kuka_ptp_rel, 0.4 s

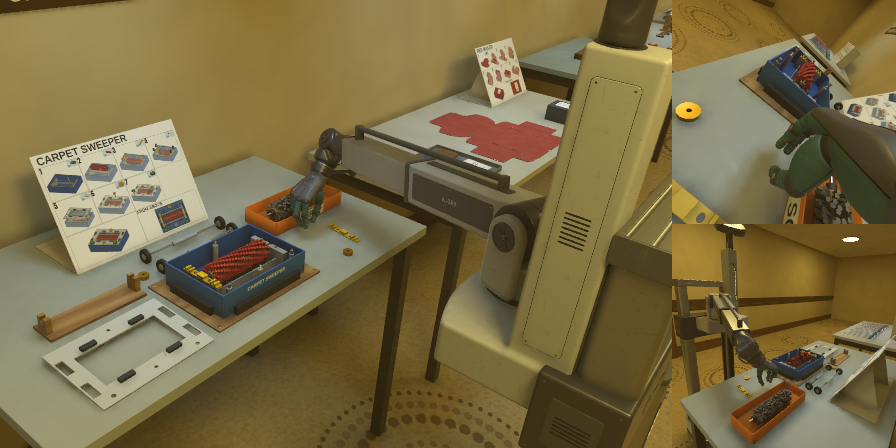R joints 21 81 273 34 -95 -112, 729 -155 41, 0 0 -100, 0 100 0, 25, tips 15 27 122, 23 67 123, 7 68 123, -9 32 78, -19 32 70. Torso joints 710. Base. Camera -285 1101 912, 52 -71 -48, -78 -62 8

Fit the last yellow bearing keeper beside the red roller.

PTP_REL {A1 5.13, A2 -0.06, A3 0.8, A4 -0.04, A5 -0.24, A6 -0.49}
GRIP(25.3)
